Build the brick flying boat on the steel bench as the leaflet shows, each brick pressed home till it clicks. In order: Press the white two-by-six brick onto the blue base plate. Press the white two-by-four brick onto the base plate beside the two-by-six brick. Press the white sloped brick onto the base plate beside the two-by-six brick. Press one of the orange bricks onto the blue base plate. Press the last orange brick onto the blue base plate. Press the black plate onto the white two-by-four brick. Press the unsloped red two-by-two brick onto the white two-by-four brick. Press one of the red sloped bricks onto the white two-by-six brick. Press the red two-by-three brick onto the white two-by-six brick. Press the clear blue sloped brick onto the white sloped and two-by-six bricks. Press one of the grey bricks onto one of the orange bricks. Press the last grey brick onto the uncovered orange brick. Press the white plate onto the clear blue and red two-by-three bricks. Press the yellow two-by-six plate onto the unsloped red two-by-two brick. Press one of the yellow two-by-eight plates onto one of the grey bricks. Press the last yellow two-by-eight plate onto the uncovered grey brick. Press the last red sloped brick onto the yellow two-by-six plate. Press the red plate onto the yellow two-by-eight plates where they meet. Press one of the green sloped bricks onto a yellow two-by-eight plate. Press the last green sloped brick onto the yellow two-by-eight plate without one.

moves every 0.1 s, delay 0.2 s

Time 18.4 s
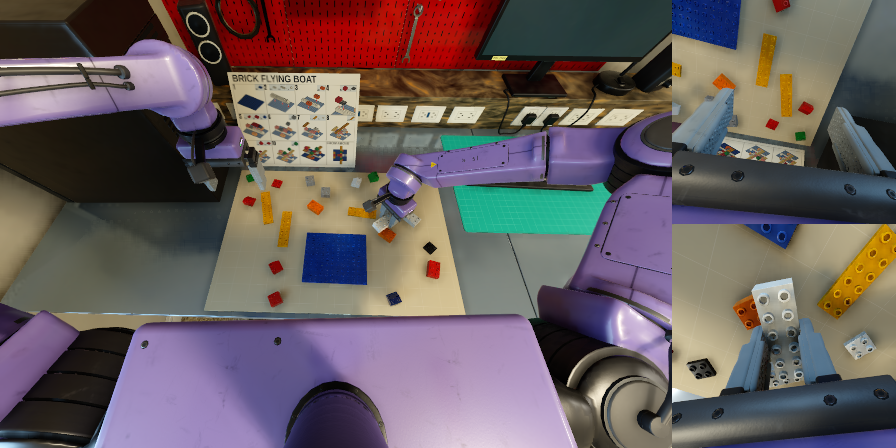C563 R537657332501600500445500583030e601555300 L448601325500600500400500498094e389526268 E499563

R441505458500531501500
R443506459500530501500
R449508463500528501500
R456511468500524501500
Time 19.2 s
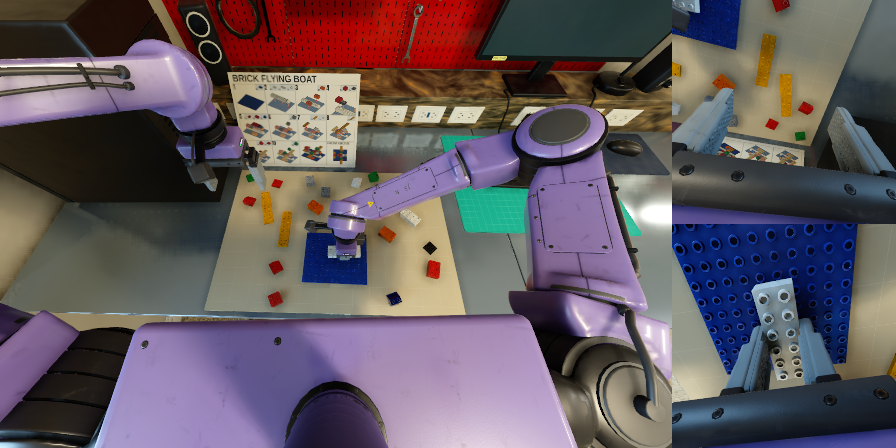C563 R505662308500600500501500600030e577563312 L448601325500600500400500498094e390526268 E499563

hold
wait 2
R500502499
R501505499
R501506499
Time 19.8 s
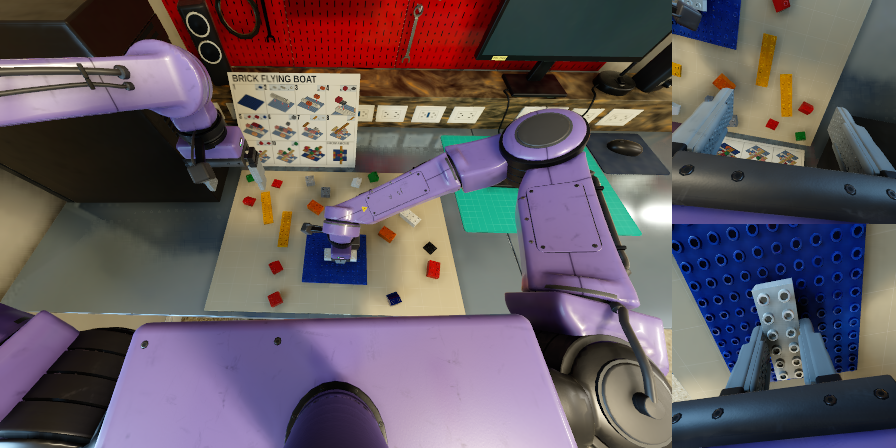C563 R503664307500600500504500600030e574565313 L448601325500600500400500498094e389526268 E499563

R501506500
R500506500
R500507500
R500511500
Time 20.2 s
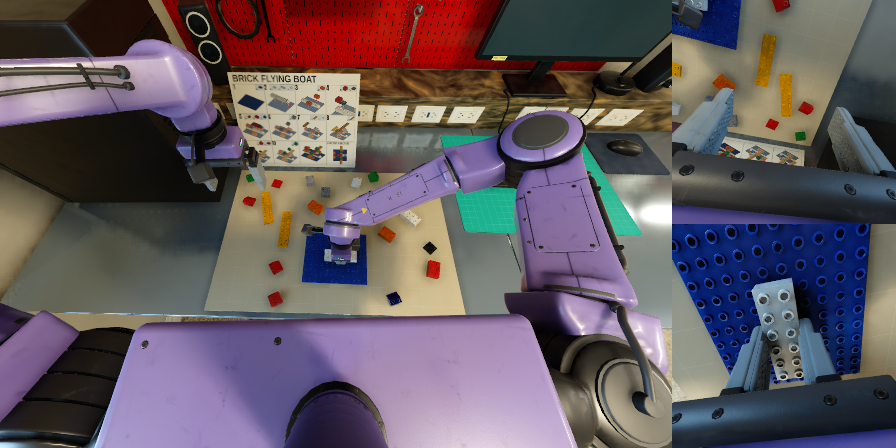C563 R503665307500600500504500600030e574566313 L448601325500600500400500498094e389526268 E499563

R500515500
R501516500
hold
hold
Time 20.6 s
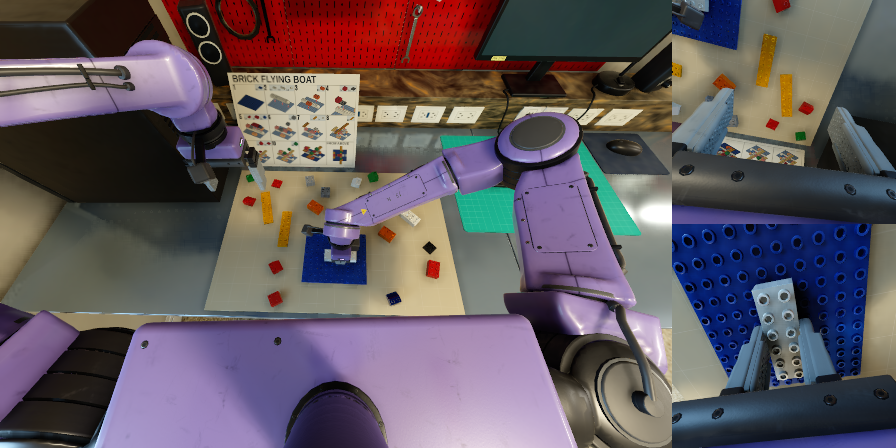C563 R503666308500600501504499600030e573567314 L448601325500600500400500498094e389527268 E499563

hold
R501506500
R501501500
R501499500
R500499500499500500510
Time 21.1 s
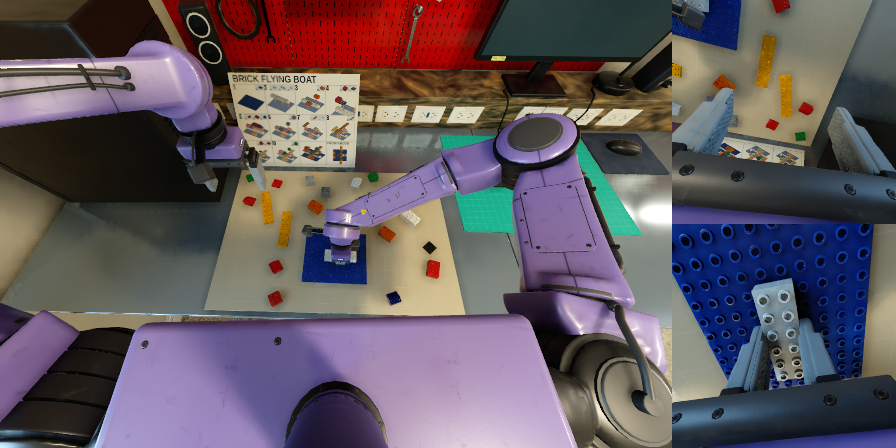C563 R503667308500600501504499600031e573567314 L448601325500600500400500498094e389527268 E499563

hold
hold
hold
R500498500
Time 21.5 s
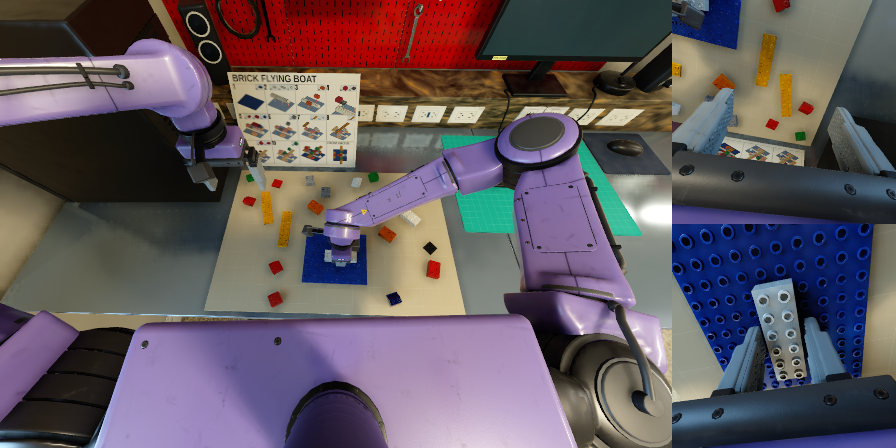C563 R503667307500600500504500600040e574567313 L448601325500600500400500498094e389526267 E499563

R500489500
R502478501500501500500
R509470505500504500500
R519469510500508500507
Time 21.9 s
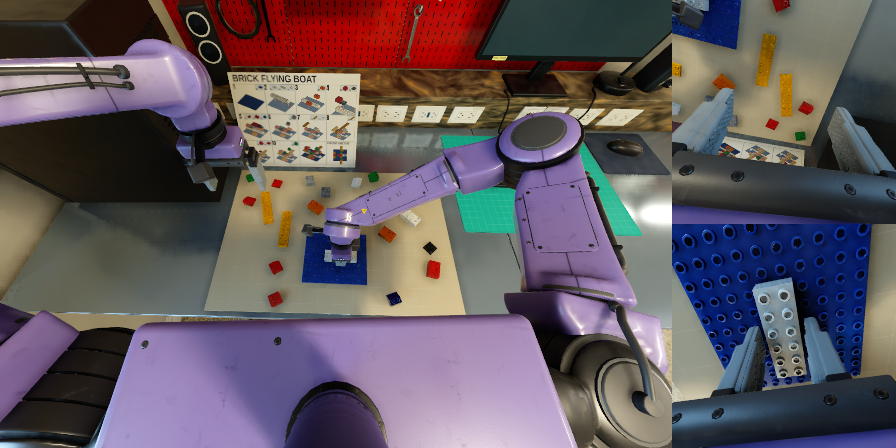C563 R503665307500600500504500600040e574566313 L448601325500600500400500498094e390526267 E499563

R535477521500515500500
R549487529500520500500
R560497536500523500500
R565503538500524500500
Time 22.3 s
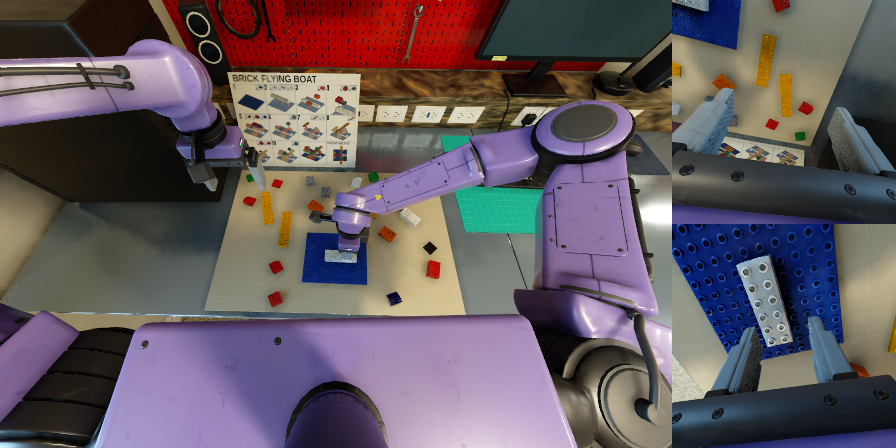C563 R510656311500600500514500599047e581560311 L448601325500600500400500498094e390526268 E499563

R566507539500525500500
R565508539500525499500
R565509538500525499500
R565509538500525499500
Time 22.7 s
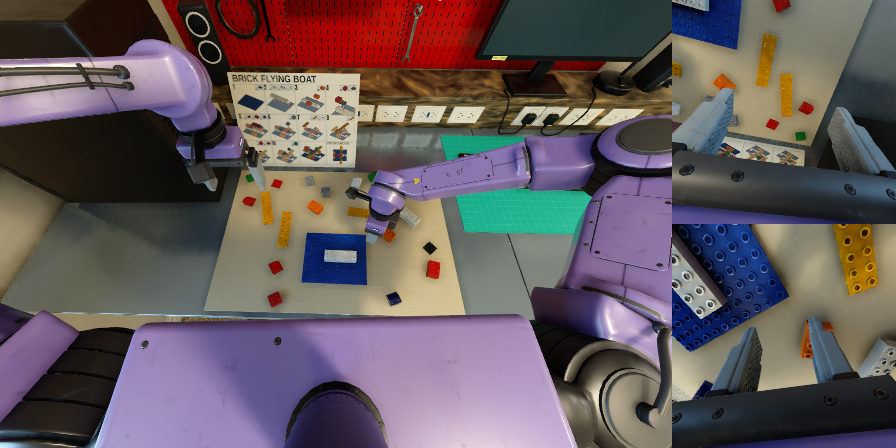C563 R530657323499600500540500592047e598560303 L448601325500600500400500498094e389526267 E499563

R561509536500523499500
R555508533500521499500
R544506526500516499500
R532505519500512500500
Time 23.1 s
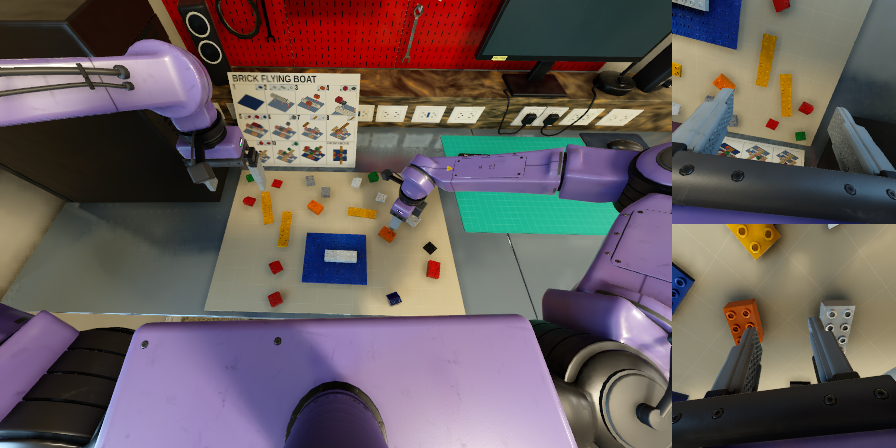C563 R550660335500600500563500577047e609562295 L448601325500600500400500498094e389526268 E499563

R519503511
hold
hold
hold
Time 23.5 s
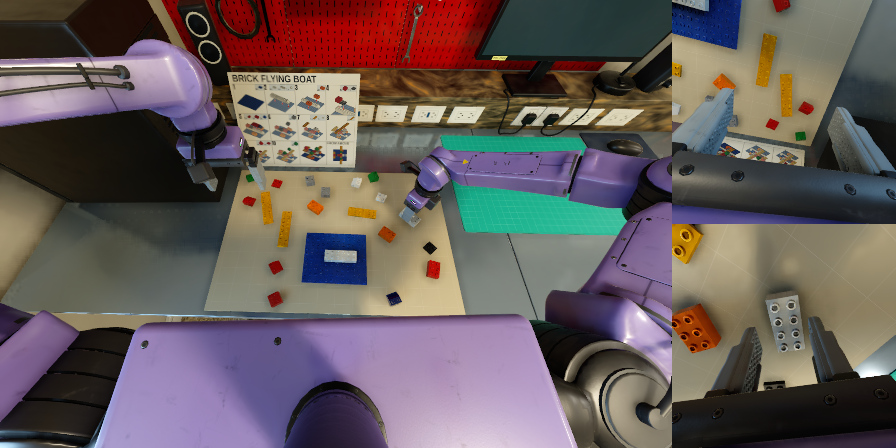C563 R561661341500600499573501568047e613563292 L448601325500600500400500498094e389526268 E499563

hold
R500506500
R500512499
R500518499
R500519499
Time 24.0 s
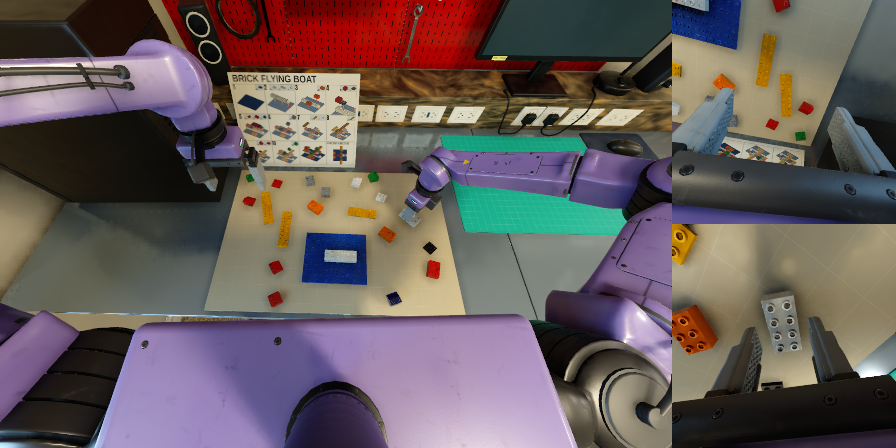C563 R561662342500600500573500568047e613564292 L448601325500600500400500498094e389526268 E499563

R500515500
R500510500e500508501
hold
hold
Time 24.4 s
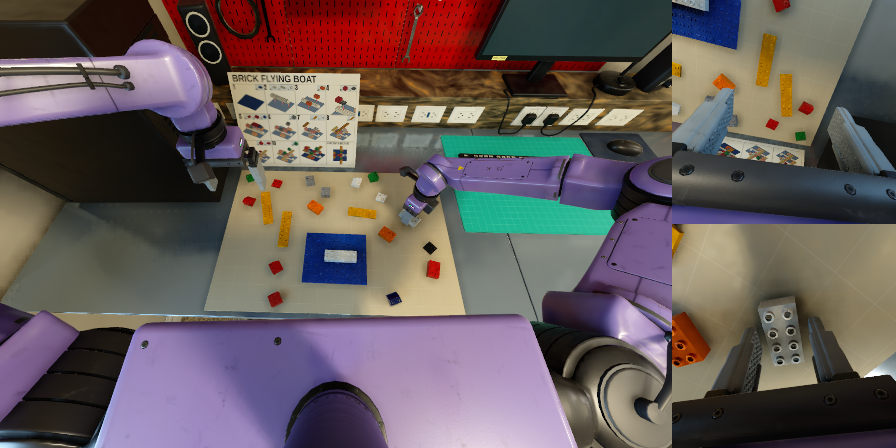C563 R561668342500600500573500568047e612566293 L448601325500600500400500498094e389526267 E499563

hold
hold
R500500500500500500460
R500500500500500500460
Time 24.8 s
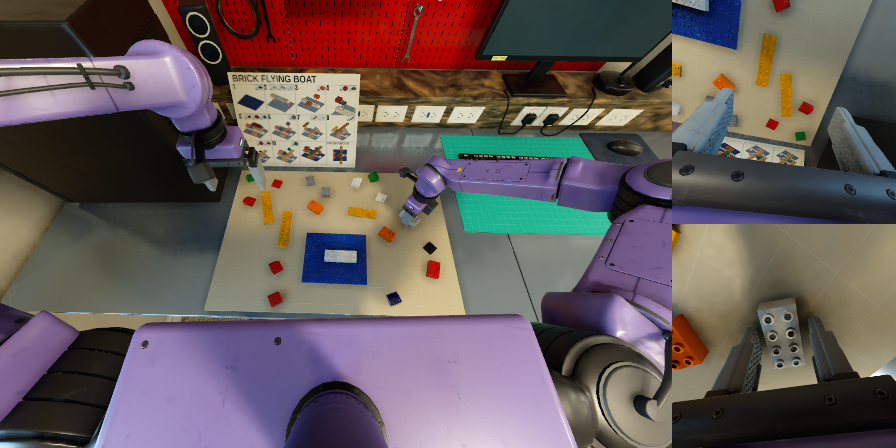C563 R561668342500600500573500568047e612568293 L448601325500600500400500498094e389526268 E499563

R500500500500500500469
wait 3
R497491499500499500500
R493483497500497500500
R479476491500493500500
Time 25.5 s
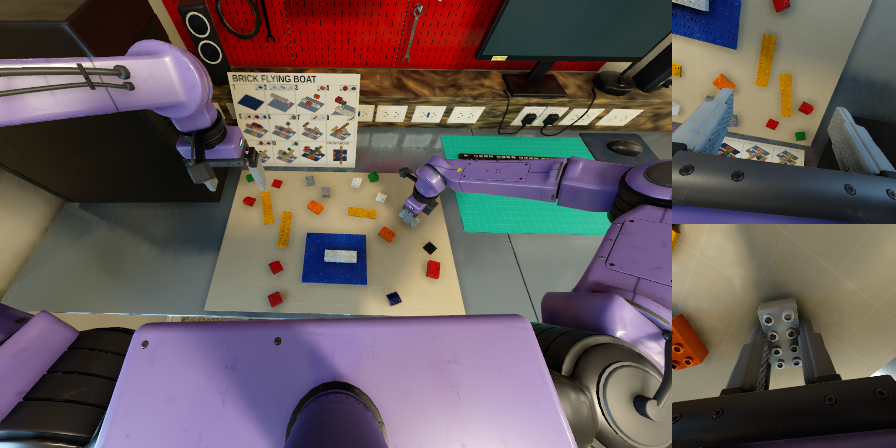C563 R561668342500600500573500568030e612568293 L448601325500600500400500498094e389526268 E499563

R464475484500489500500
R450479478500486499500
R441485475500484500500
R437490473500482500500
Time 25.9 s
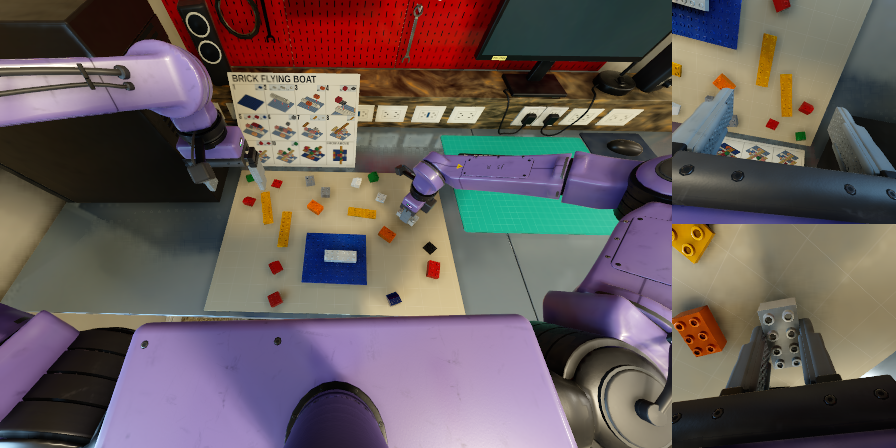C563 R556662339500600500569500573030e611564293 L448601325500600500400500498094e389526268 E499563

R436494472500482500500
R436495472500482500500
R436496471500482501500
R436496472500482501500
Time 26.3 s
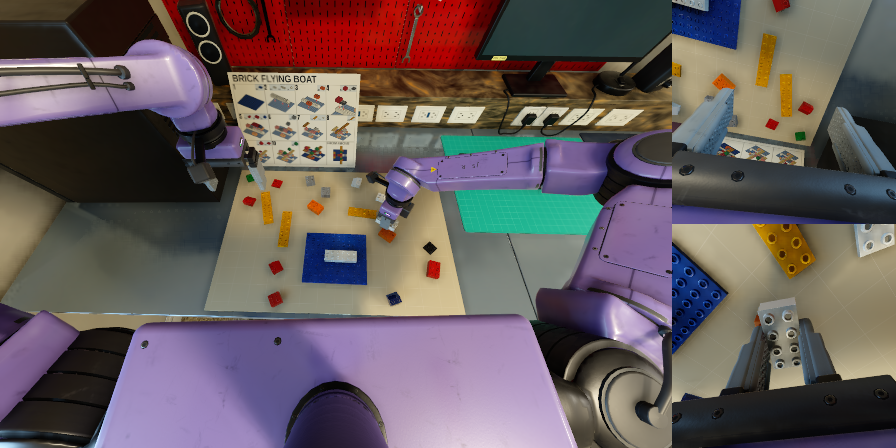C563 R537658331501600500554500584030e603562300 L448602325500600500400500498094e390526268 E499563

R436496471500482501500
R436496472500482501500
R436496472500482500500
R437498472499483500500
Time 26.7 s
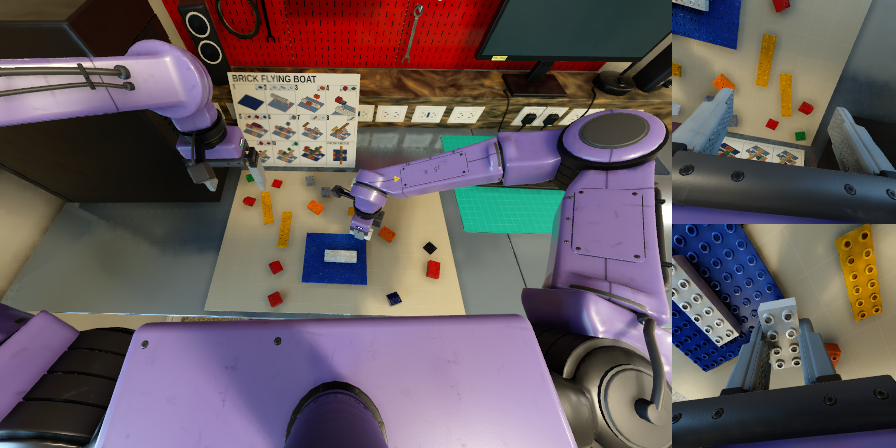C563 R516657322501600500536499593030e588561308 L448601325500600500400500498094e389526268 E499563

R438501473499483500500
R445505476500485501500
R454509480500487501500
R468512486500491501500
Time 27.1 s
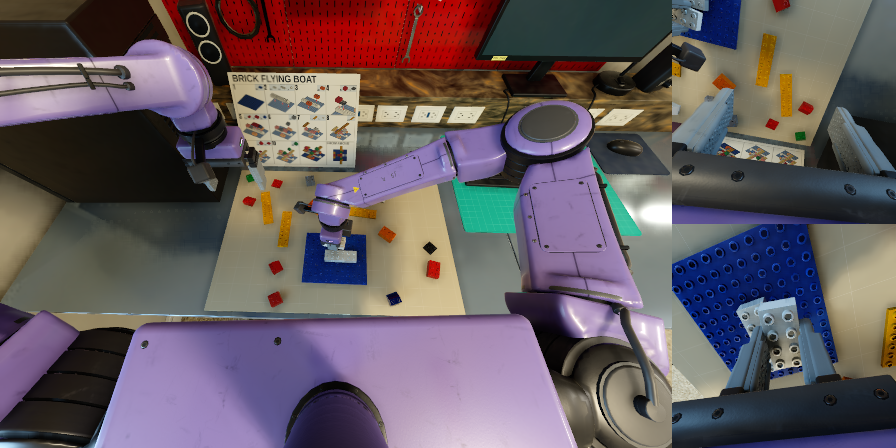C563 R496656313501600500517500598030e570562313 L448601325500600500400500498094e390526268 E499563

R481513492500494501500
R492510496
hold
hold
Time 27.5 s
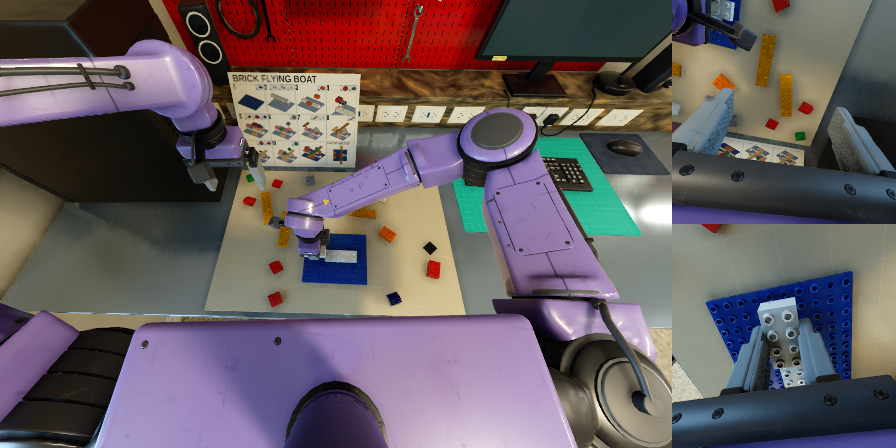C563 R484660308501600500505500600030e558566314 L448601325500600500400500498094e390526268 E499563

hold
hold
R500504500
R501508500
R501511500
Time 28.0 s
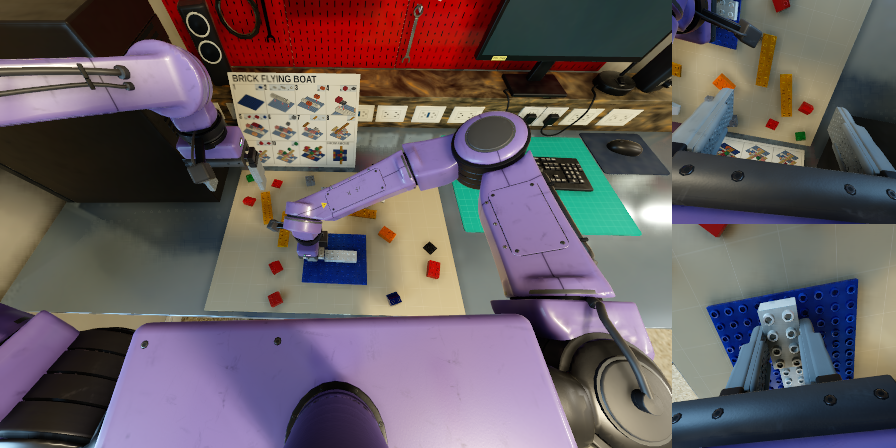C563 R483661308500600500504500600030e557567314 L448601325500600500400500498094e389526268 E499563

R501511500
R501510500
R501508500
R501507500
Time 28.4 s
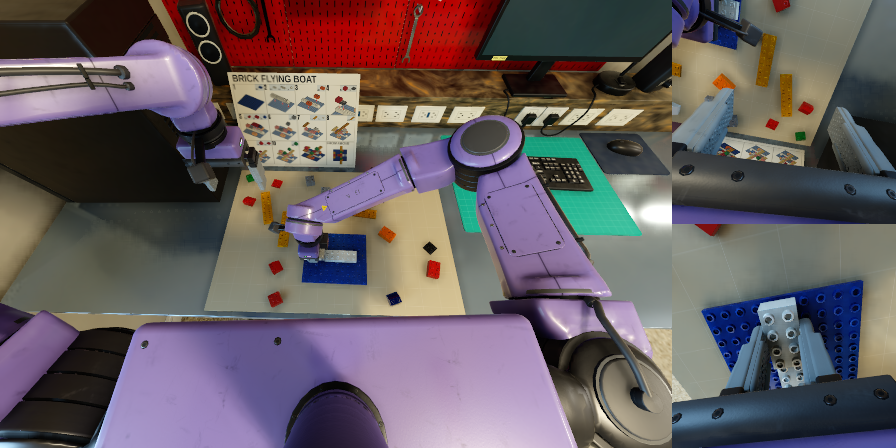C563 R483664308500600500504500600030e556569314 L448601325500600500400500498094e389526268 E499563

R500508500
R500510500
R500514499
R500515499500499500500
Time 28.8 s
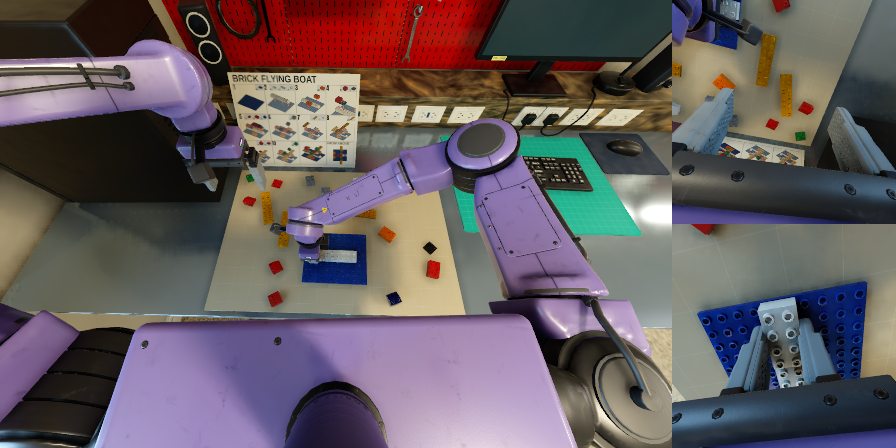C563 R483666308500600500504500600030e556570315 L448601325500600500400500498094e389526268 E499563

hold
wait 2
R500506499
R500501499
R500500499
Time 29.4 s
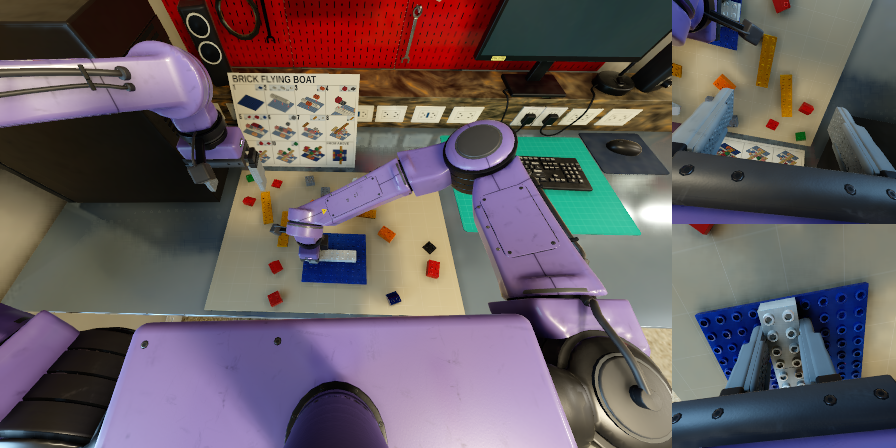C563 R483667308500600501504499600031e555571315 L448602325500600500400500498094e389527268 E499563

R500500499499500500510
hold
hold
hold
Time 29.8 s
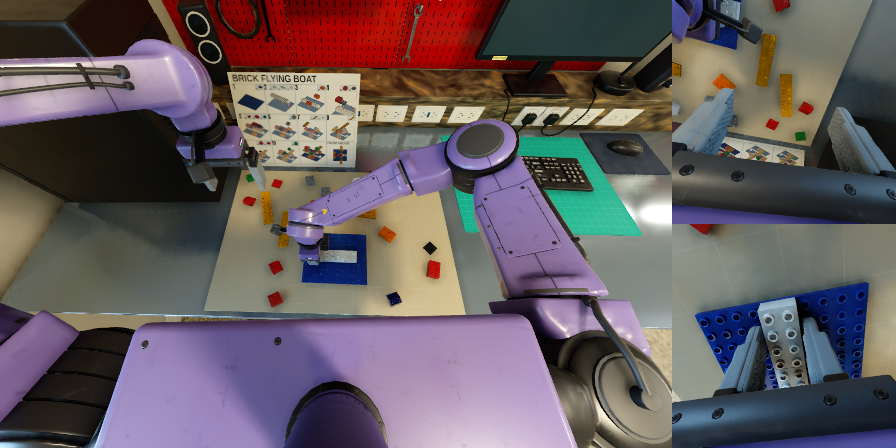C563 R483667308500600500504500600041e556570314 L448601325500600500400500498094e389526267 E499563

R500498500
R500488500
R501477502
R504470509500501500500
R510470519500502500500
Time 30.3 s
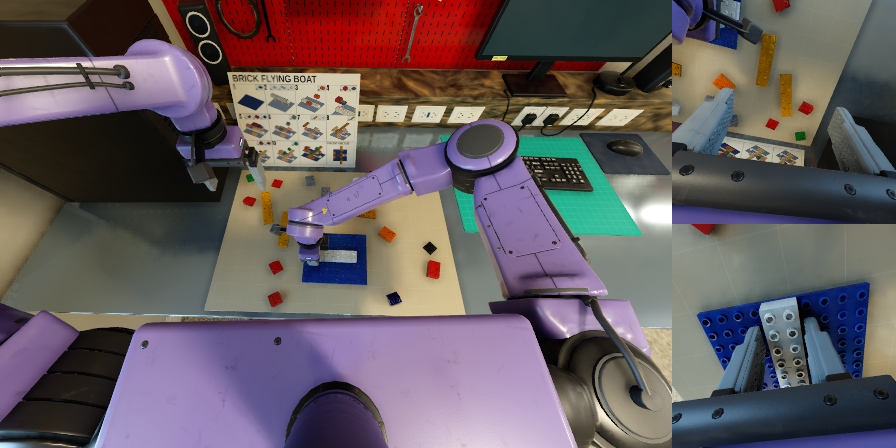C563 R483666307500600500504500600040e556570314 L448601325500600500400500498094e389526267 E499563

R518477535500504500500
R526485550500505499507
R531495561500507499500
R533501566500507500500
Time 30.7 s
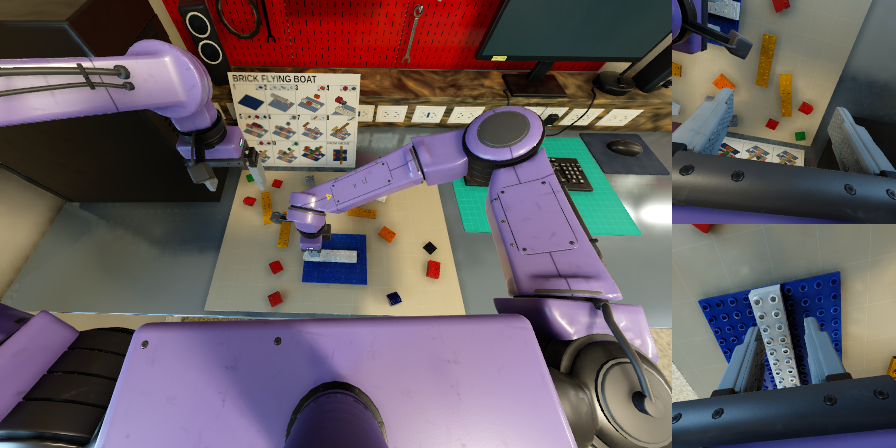C563 R486657313500600500506500600040e561564314 L448601325500600500400500498094e390526268 E499563

R533505568500508500500
R533507568500508500500
R534508568500508500500
R534508567501507500500
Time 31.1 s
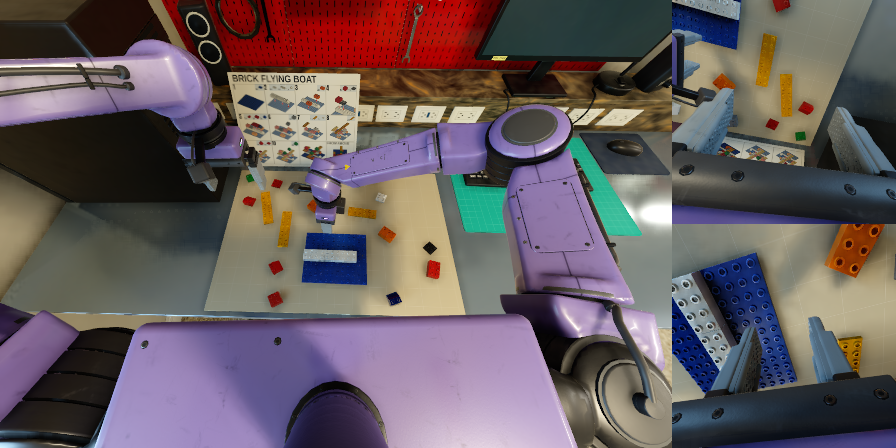C563 R495656333500600500513500599047e568564314 L448601325500600500400500498094e389526267 E499563

R535508567501507500500
R534508566501507500500
R531507562501507500500
R528507556501506500500
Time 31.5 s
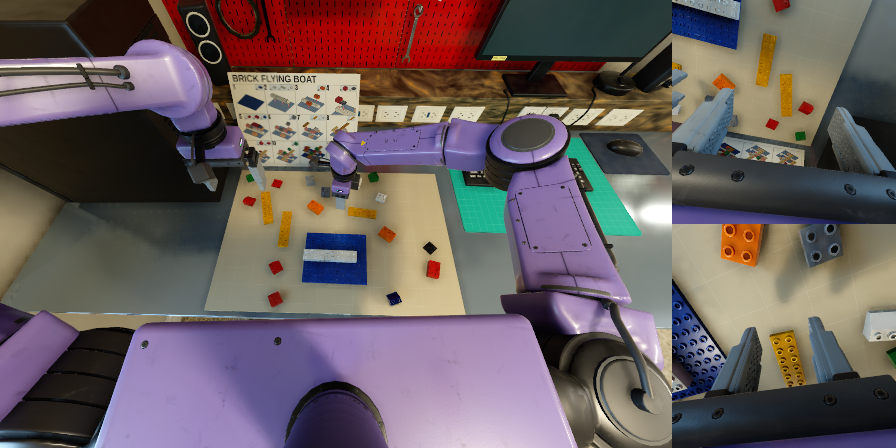C563 R506659354500600500522500598047e571568314 L448601325500600500400500498094e389526268 E499563

R522505544501505500500
R516504532
R509502519
hold
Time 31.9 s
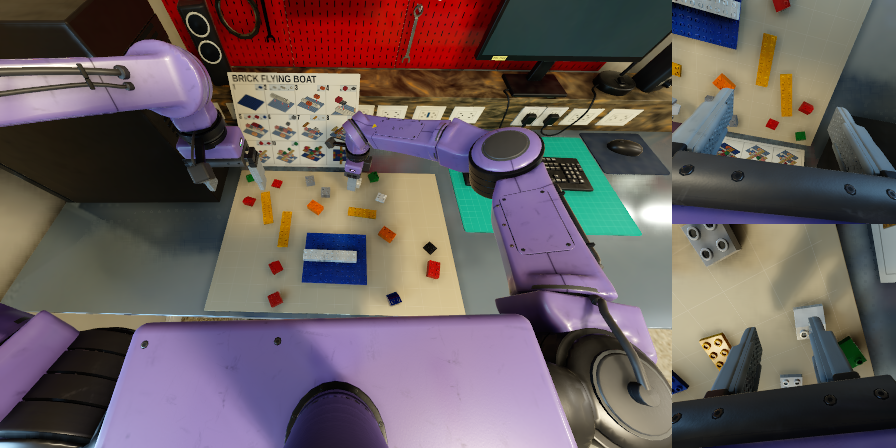C563 R516661373500600500529500596047e567574314 L448601325500600500400500498094e389526267 E499563

R501500503500501500500
hold
hold
hold
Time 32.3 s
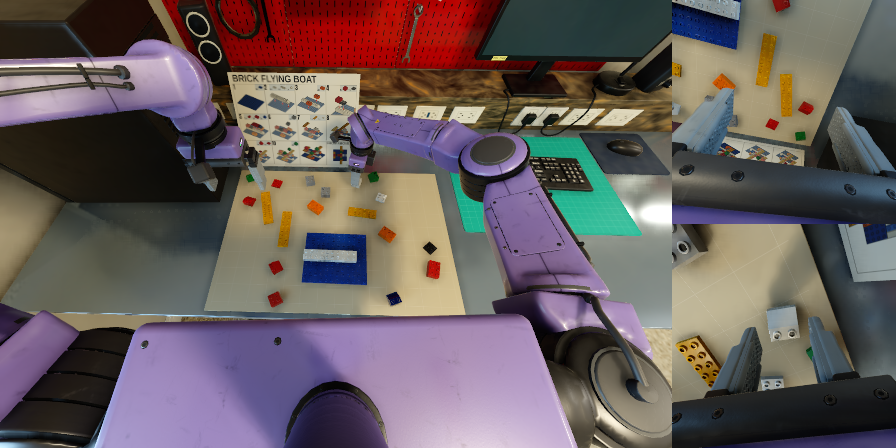C563 R518661378500600500530500595047e564576314 L448601325500600500400500498094e389526268 E499563

R500506499
R500513499500501500500
R500518499
R500519499
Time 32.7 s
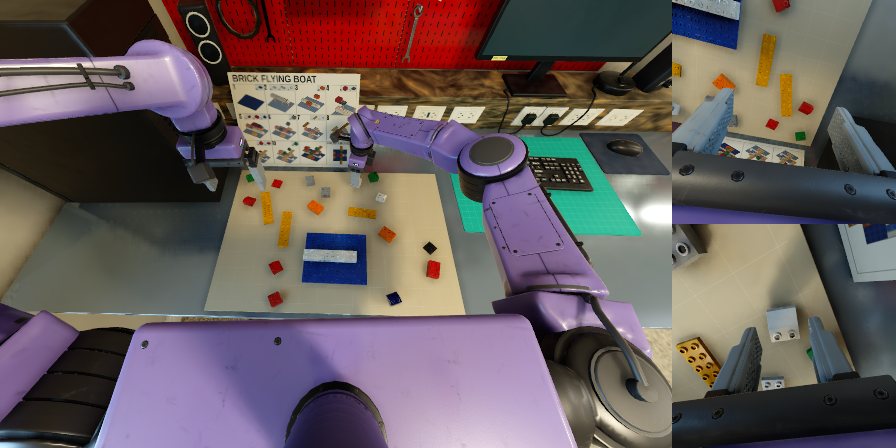C563 R518662378500600500531500595047e564577314 L448601325500600500400500498094e389526268 E499563

R500515499
R500510500
hold
hold
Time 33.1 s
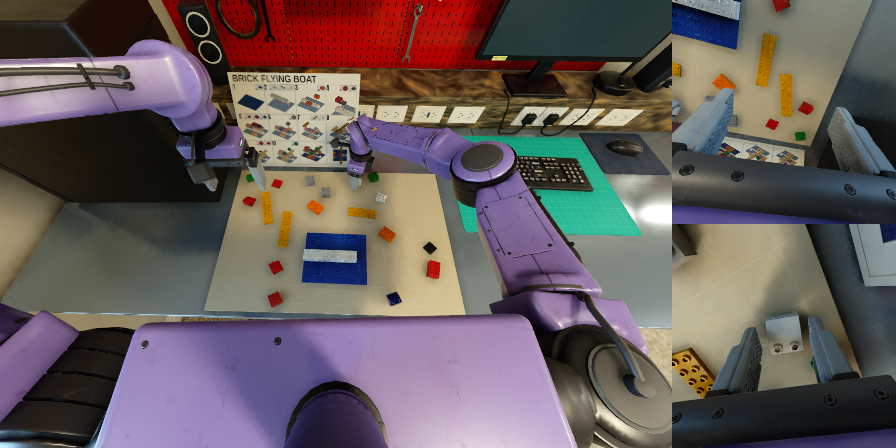C563 R518668377500600500532501595047e563580314 L448601325500600500400500498094e389526267 E499563

hold
R500500500500500500460
R500500500500500500460
R500500500500500500460
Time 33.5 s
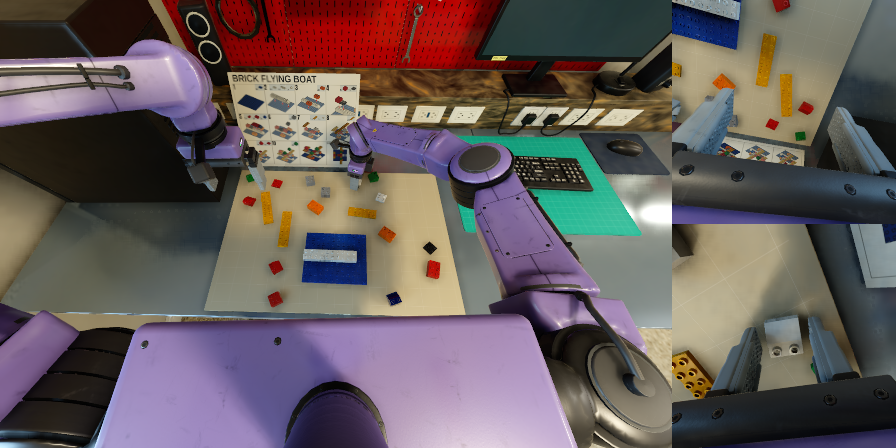C563 R518668378500600500532500595047e562581314 L448601325500600500400500498094e389526268 E499563

R500500499500500500490
R500500499500500500490
R500500500500500500490
hold
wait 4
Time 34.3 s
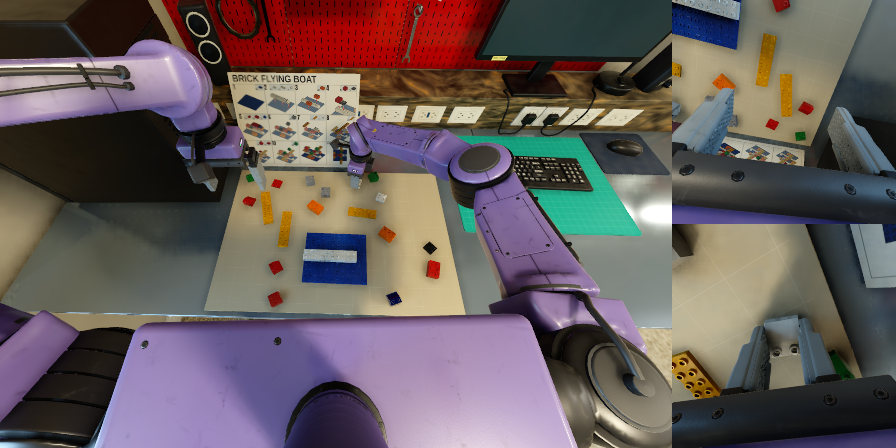C563 R518668378500600500532500595030e562581314 L448601325500600500400500498094e389526268 E499563

R501496495500506499500
R501491489500514499500
R501488478500526500500
R501487469500537500500
R501488461500544500500
R501489458500548500500
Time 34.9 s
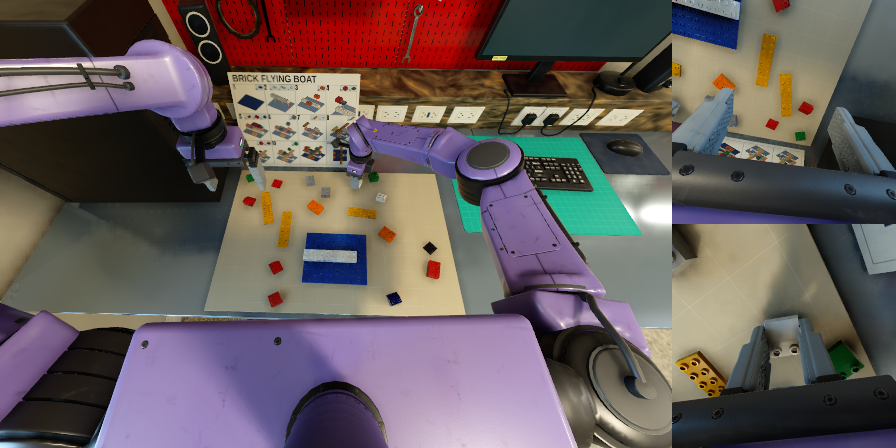C563 R518667375500600500543500590030e566578314 L448602325500600500400500498094e390526267 E499563

R501491456500550500500
R501492455499551500500
R501492455499551500500
R501493455499551500500
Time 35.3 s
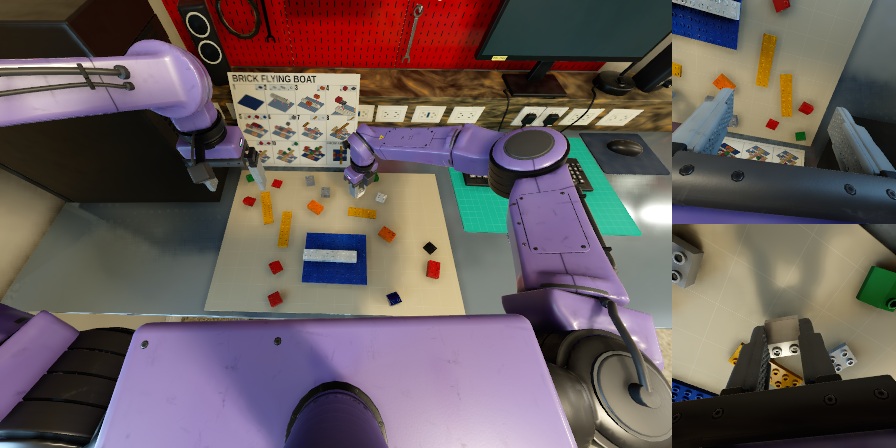C563 R518663362500600501581500558030e576572313 L448601325500600500400500498094e389526268 E499563

R501493455500551500500
R501494455500551500500
R501493455500551500500
R501494455499552500500
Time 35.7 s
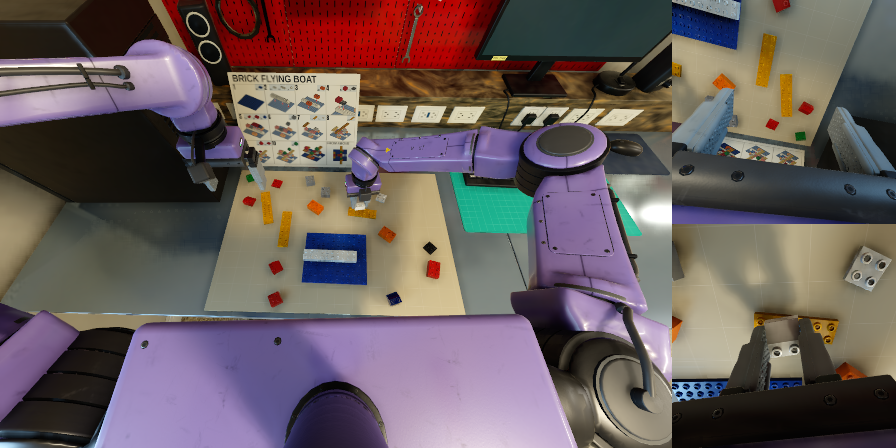C563 R519661348500600500600500506030e584569311 L448601325500600500400500498094e389526268 E499563

R501494455499552500500
R501494455499551500500
R501495455500551500500
R501496455500551500500
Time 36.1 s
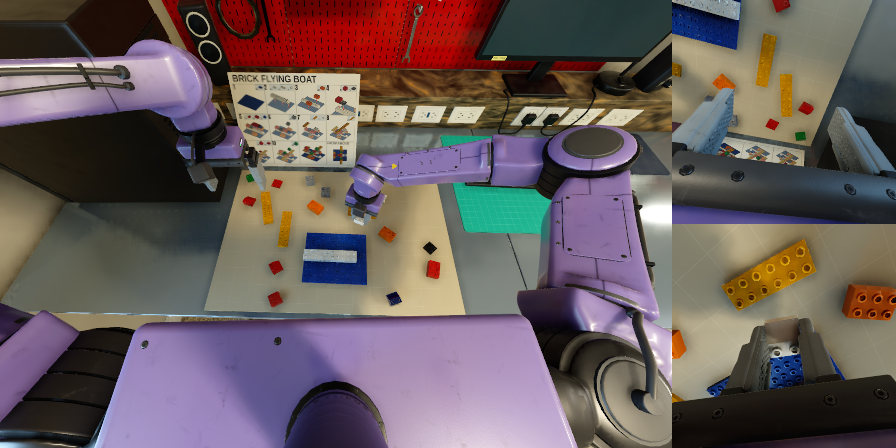C563 R519659334500600500587500451030e591568308 L448601325500600500400500498094e389526268 E499563

R501498455499551500500
R501500457499549500500
R500504462499545500500
R500507468500538499500
